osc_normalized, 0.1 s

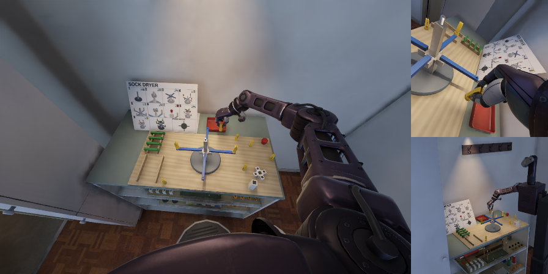R 578 -189 168, -2 1 -100, 45 89 0, 2, tips 13 28 104, 14 48 106, 5 38 53, -9 35 47, -18 35 43. Base. Camera 124 -18 709, 59 -12 -80, -20 -98 0

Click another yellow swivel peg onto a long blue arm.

[0.050, 0.097, 0.011, -0.003, 0.000, 0.071, 1.00, 0.000, 0.000, 0.000, 0.000, 0.000, 0.000, 0.000, 0.000, 0.000, 0.000, 0.000, 0.000, 0.000, 0.000, 0.000, 0.000, 0.000, 0.000]
